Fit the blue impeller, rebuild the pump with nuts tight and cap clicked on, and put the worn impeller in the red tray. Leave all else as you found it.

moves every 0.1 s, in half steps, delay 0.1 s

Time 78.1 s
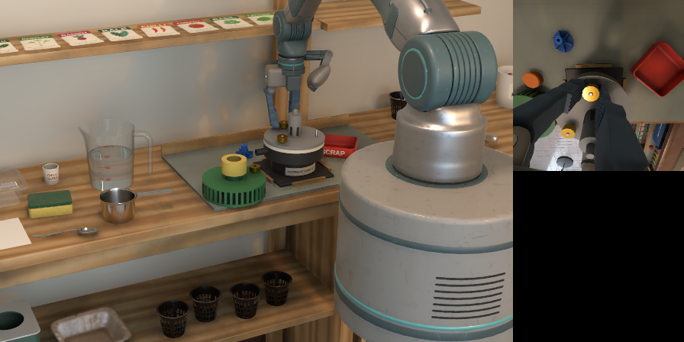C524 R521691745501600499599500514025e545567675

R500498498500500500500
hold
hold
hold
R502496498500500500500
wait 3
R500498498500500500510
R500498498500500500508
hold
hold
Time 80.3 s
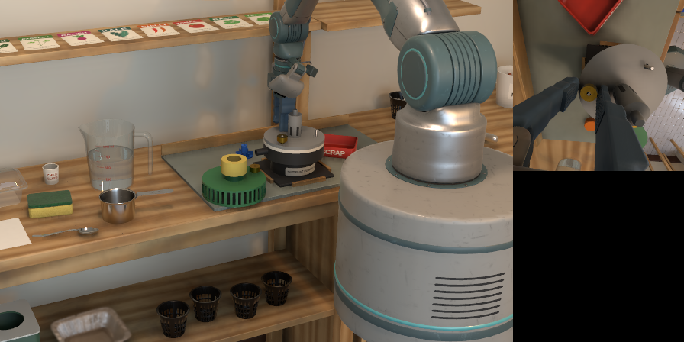C524 R518691741500600500516500401033e543564673

R486500497500618500500
R482502503502620500500
R487498505502620499500
R494496509500620500500
R496496513500618500500
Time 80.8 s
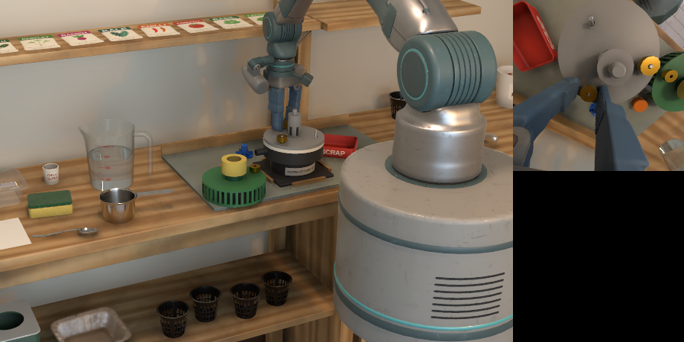C524 R514691742500600500421500439033e541566673

R499498513502618501500
R500498513502608501496
R505498505500566500500
R508496501500524500486
hold
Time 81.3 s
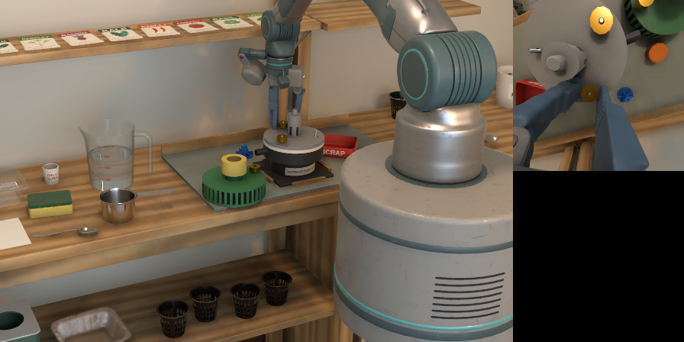C524 R514691745501600500402501518025e541569674

R504496497
hold
R504496497500488500494
R503496493502448500500
R504496489502406500500
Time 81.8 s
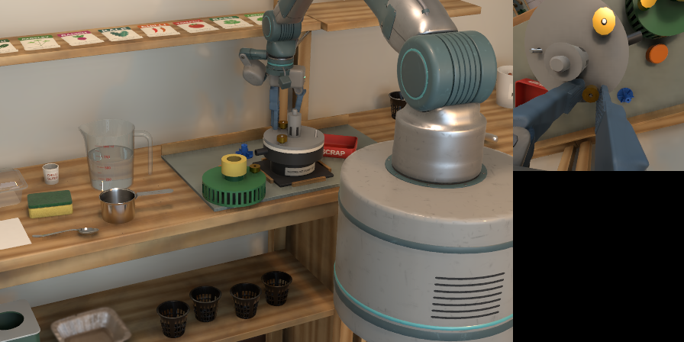C524 R514691745500600500401500511024e542568674

R508496488500386500500
R508496487500384498500
R511496489501384498500
R513496492501384498500
R513496493500384500500
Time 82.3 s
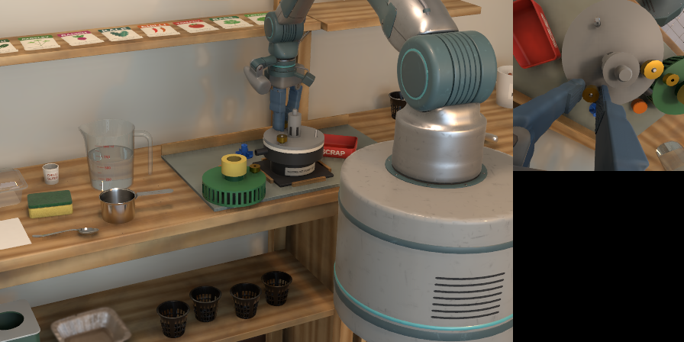C524 R515691742500600500439500421024e542566673

R514496496500384500500
R515496499501384497500
R514496500502382498500
R514496501502382500500
R511496504502384501500
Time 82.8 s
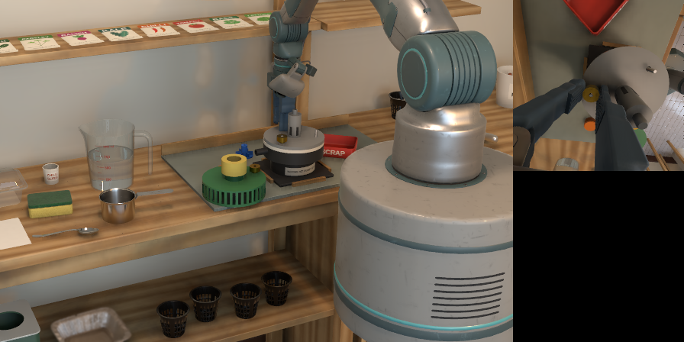C524 R518691742500600500540500408023e544565674

R510496506500384500500
R509496508501384499500
R506496508503384500500
R504496509502394499510
R503496504502434500500
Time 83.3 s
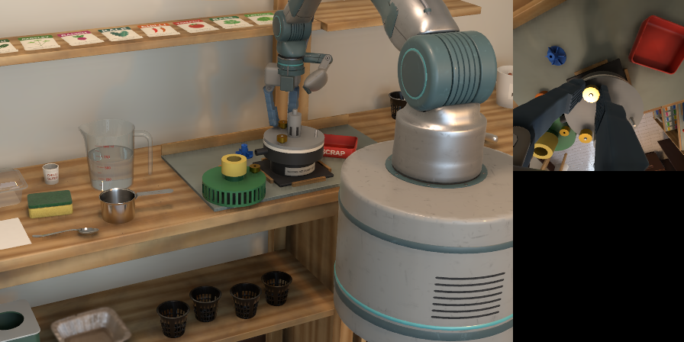C524 R520691744500600499599500489023e545566675

hold
hold
R500496498500512500500
R503496492500552500500
R505496486500594500500
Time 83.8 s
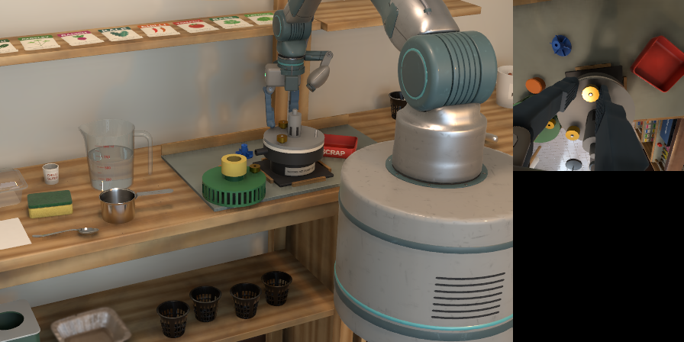C524 R520691745500600499600500501033e545566675

R503496484500614502500
R496498485501616502500
R492498484498616501500
R488500482497616500500
R486496492500616500500
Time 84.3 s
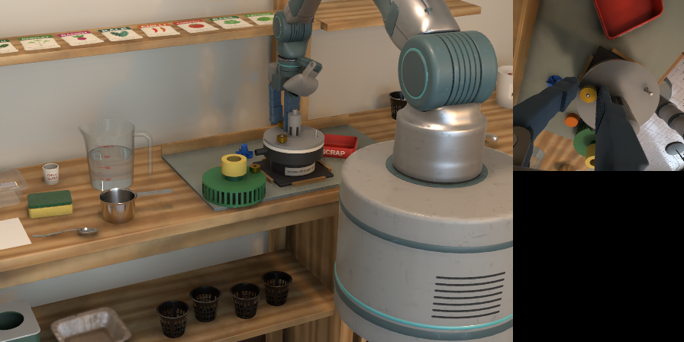C524 R520691742500600499553500415033e545564674

R487498496500616500500
R486498499500618500500
R484500495500618500500
R484500501502618500500
R490502506502618499500
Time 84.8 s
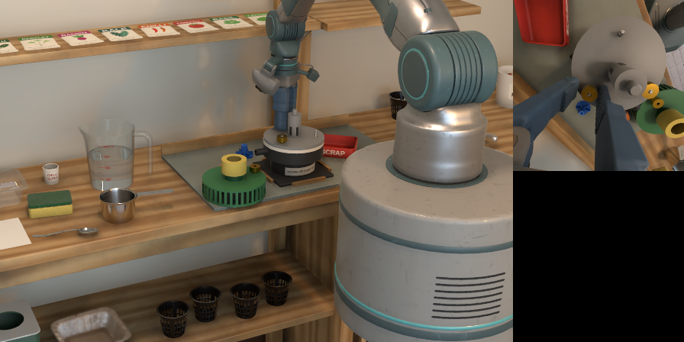C524 R516691741500600499452500412033e542565673

R494498512501618502500
R495496512501616501500
R499496513500616500500
R501496511500606500496
R505498507500564500500
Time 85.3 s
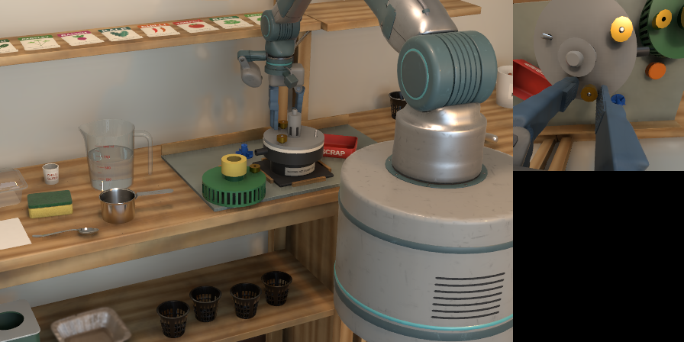C524 R514691745501600500400501500033e541568674

R506496500502522500487
R506498497
R502496498500500502500
hold
R501496496500488500495
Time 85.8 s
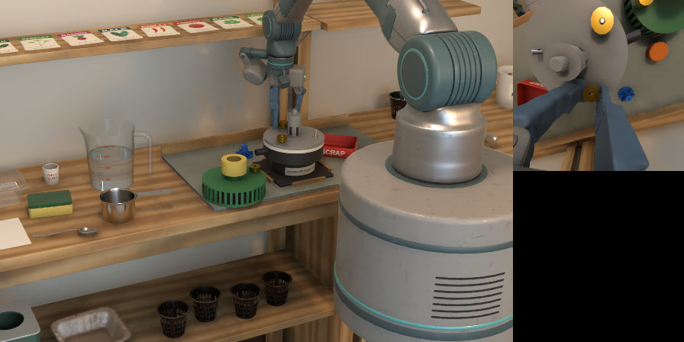C524 R514691745500600500402500518023e542568674

R502496491500448500500
R504496487502406500500
R506496486502388500500
R508496487500384498500
R512496487499384497500
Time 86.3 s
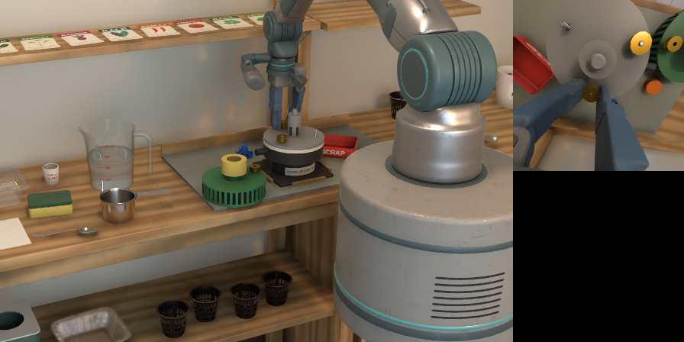C524 R515691744499600501412500453023e542566674

R512496489499384497500
R514496492501384499500
R515496493502384499500
R516496497501384497500
R514496498500384498500
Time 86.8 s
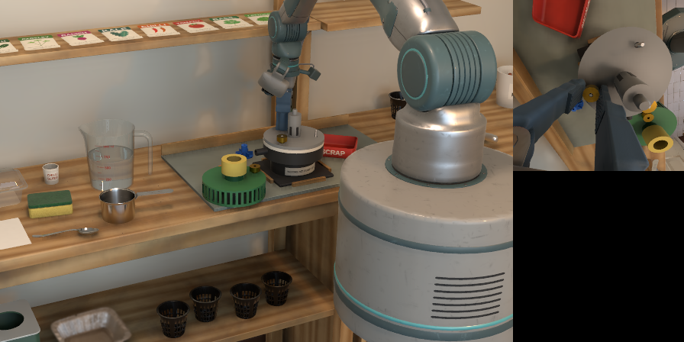C524 R517691742499600500498500400023e543564673

R514496501500384498500
R513496504503384499500
R510496506503384499500
R509496508503384500500
R507496510502384499500
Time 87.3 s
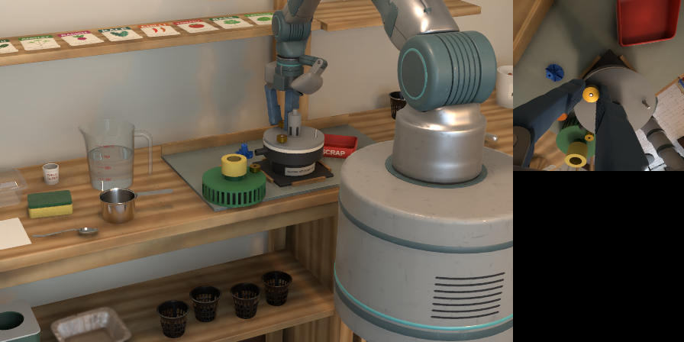C524 R520691743500600499586500450023e544565674

R506496508502394499500
R503496504502434500500
R502496500
hold
hold
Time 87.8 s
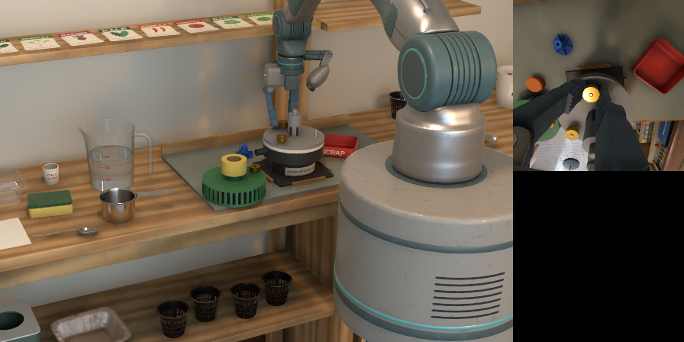C524 R520691745500600499600500508023e545566675

R502496498500500500510
hold
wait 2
R502496496500512500500
R505498492500552500500
R505498486500592500500
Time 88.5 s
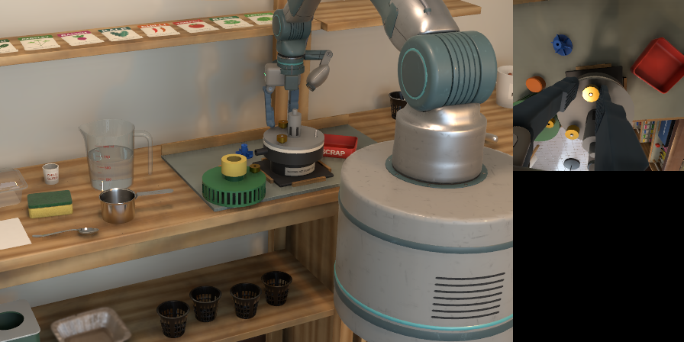C524 R520691745500600499600500505033e545566675

R501498484500612502500
R496496485501616502500
R493496486500618500500
R488500482499618498500
R485496490500616500500
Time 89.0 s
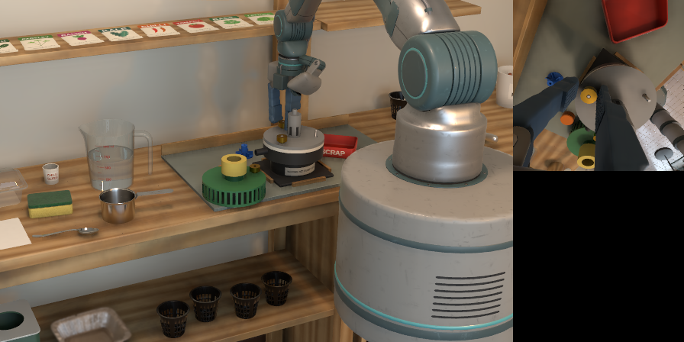C524 R520691742500600499561500421033e544564674

R487498496499616502500
R488498499500616502500
R486500496500616500500
R486500501502618498500
R488496507502618499500
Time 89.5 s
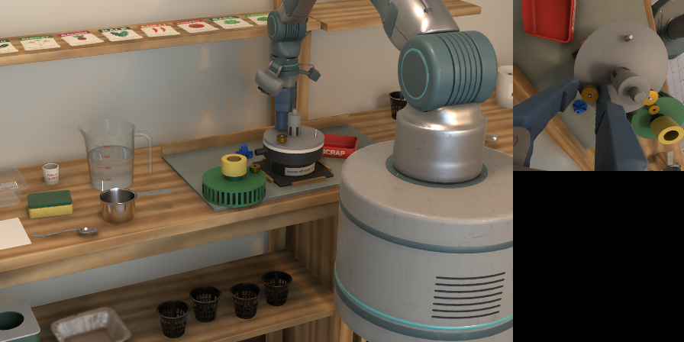C524 R516691741500600499462499408033e542565673

R494498512501618502500
R496498513501616501500
R500498512500616500500
R501496511500606500496
R504496504500566502500
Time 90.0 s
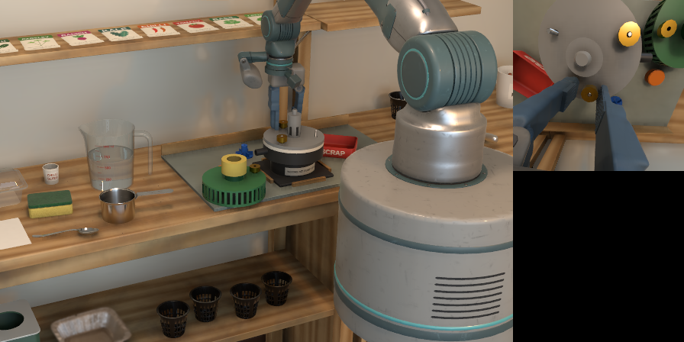C524 R514691744501600500401501489033e541568674

R506496500500524502485
hold
hold
hold
R504498497502488498500
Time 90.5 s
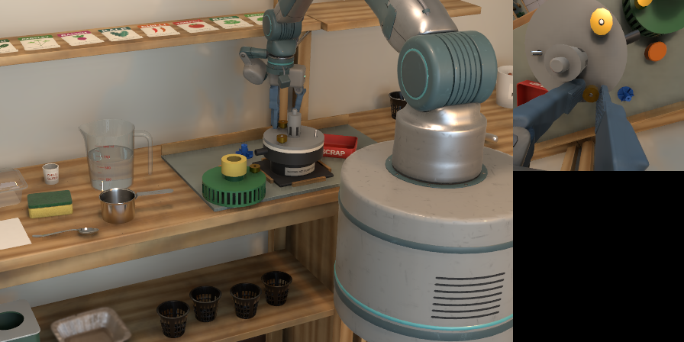C524 R514691745500600500402500519023e542568674

R503496493502448498500
R504496489500406500500
R506496488500386500500
R508496487500384500500
R511496489501384498500
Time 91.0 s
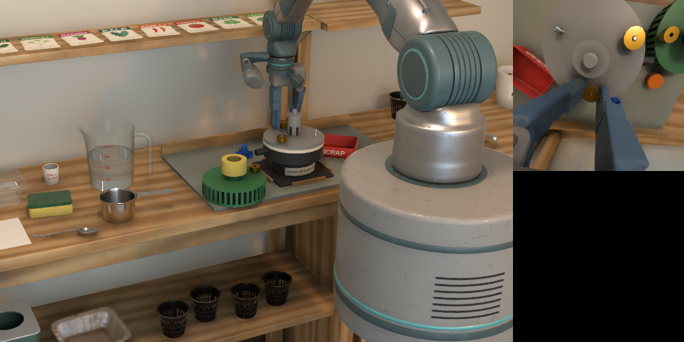C524 R515691744500600500407500462023e542566674

R511496491501384498500
R513496493501384499500
R513496494502384499500
R514496497502384499500
R514496500502384498500
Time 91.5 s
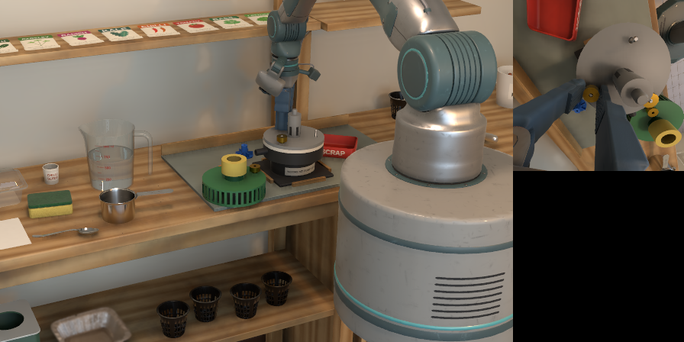C524 R517691742499600500488500401023e543564673

R514496501502382500500
R513496504503384499500
R510496506503384499500
R509496508501384499500
R506496508502384499500
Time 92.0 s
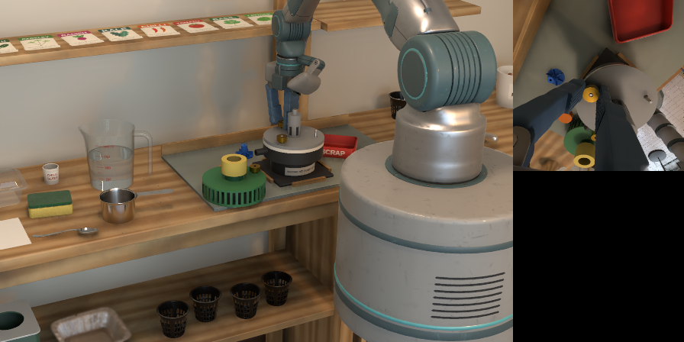C524 R520691743499600499581500441023e544565674

R505496507502394499510
R503496504502434500500
hold
R502496498
R502498498502512500500
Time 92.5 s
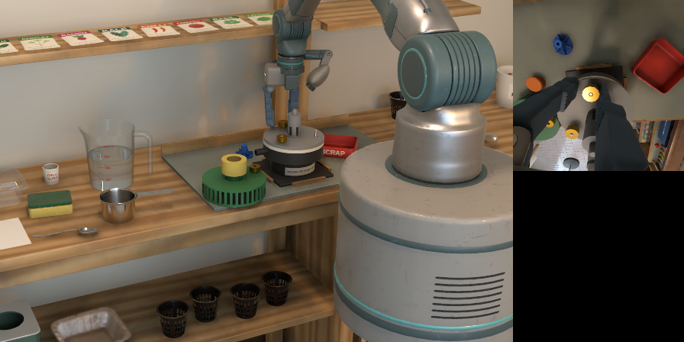C524 R520690745500600499600500508033e545566675

R505498492500552500500
R505496486500594500500
R501496484500614502500
R496498485501616502500
R494498488498616501500
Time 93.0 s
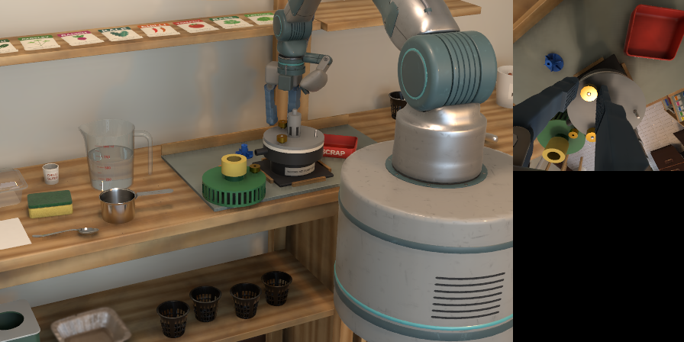C524 R521690743500600500593500463033e545564674

R490498490498616501500
R486498492500616500500
R485496495500616500500
R486496497500616500500
R486498496498616500500
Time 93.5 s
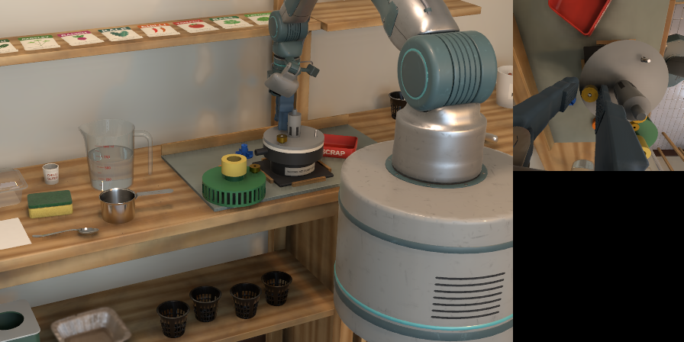C524 R518690742500600501513501401033e543564673

R487498505500616502500
R490498508501618502500
R494498509500618500500
R495496512500616500500
R497498512500616500500
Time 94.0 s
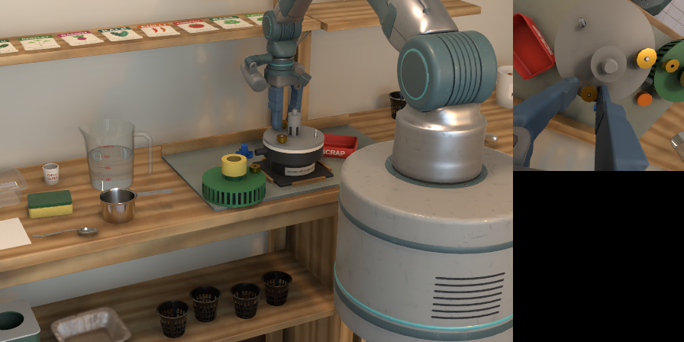C524 R514690742500600500419500441033e541566673

R500496513502606501496
R505498507500564502500
R508496499500522502485
hold
hold
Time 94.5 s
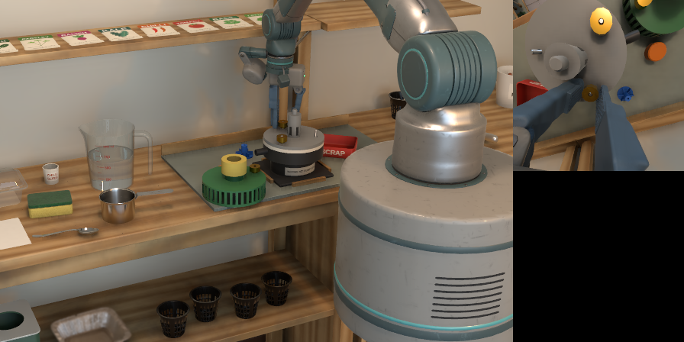C524 R514691745500600500402500518024e542568674

hold
R503496495500488498500
R504496491500448498500
R504496487502408500500
R508496486500388500500
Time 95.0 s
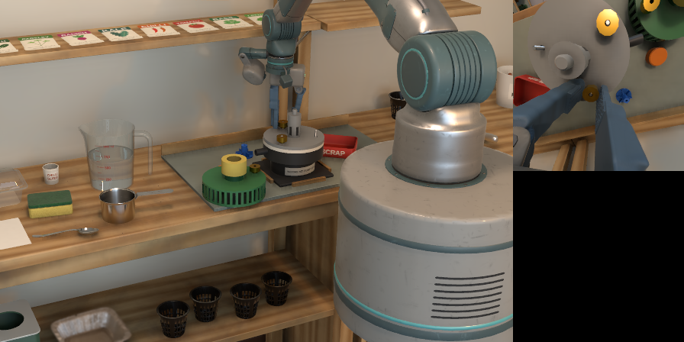C524 R514691745500600500400500503024e542567674

R508496487500382498500
R511496489501382498500
R511496491501384498500
R513496493501384499500
R514496496502384499500
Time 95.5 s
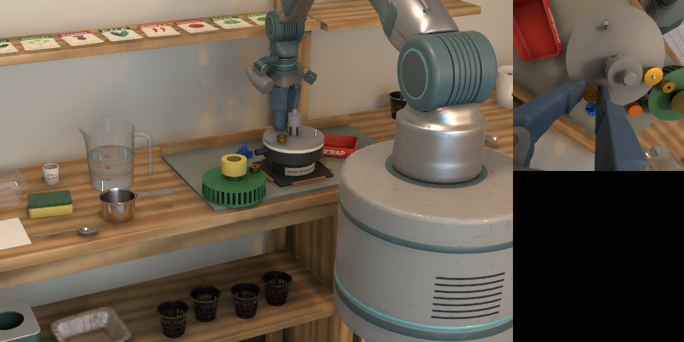C524 R516690742499600500448500415023e542565673

R514496497501384497500
R514496500502384498500
R512496501502382500500
R511496504502382501500
R510496506503384499500
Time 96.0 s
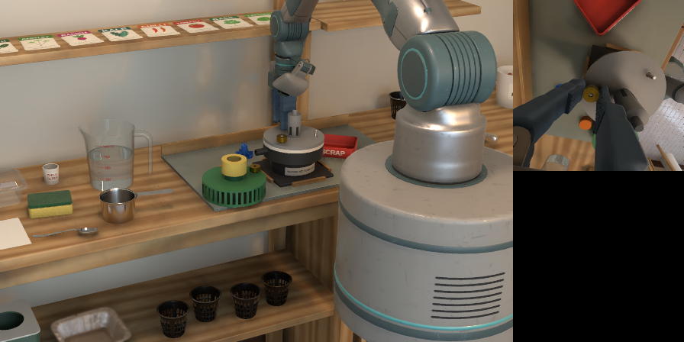C524 R519690742500600500549500413023e544564674

R507496507503384500500
R506496508502384499500
R505496507502394499500
R503496504502436500500
R502496498500476500500
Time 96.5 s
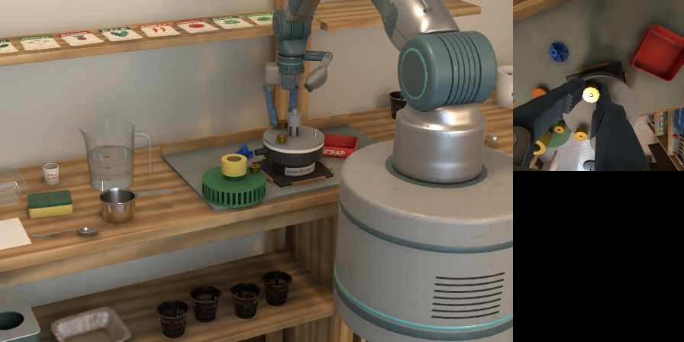C524 R520690745500600499600500498023e545566675

hold
R502496496
R502496496500502500510
hold
hold
hold
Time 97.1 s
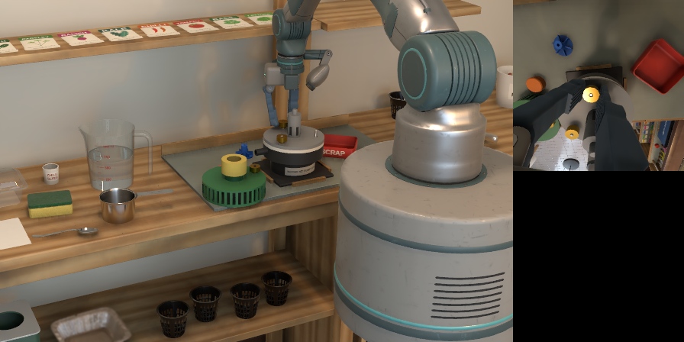C524 R520690745500600500600500508023e545566675

R502496496500510500500
R505498492500552500500
R505498488500594500500
R501496484500614502500
R496496485501616502500
